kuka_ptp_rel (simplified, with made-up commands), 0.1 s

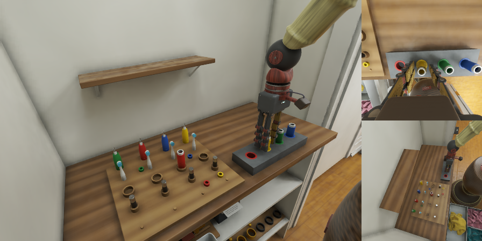R joints 2 -5 34 117 0 35 8, 423 -15 68, -1 0 -100, -18 -98 0, 43. Torso joints 181. Base. Camera 220 510 432, 70 -54 -47, -64 -76 -7

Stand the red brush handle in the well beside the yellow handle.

PTP_REL {A1 -0.03, A2 -0.53, A3 -0.50, A4 0.10, A5 0.00, A6 0.92, A7 0.02}
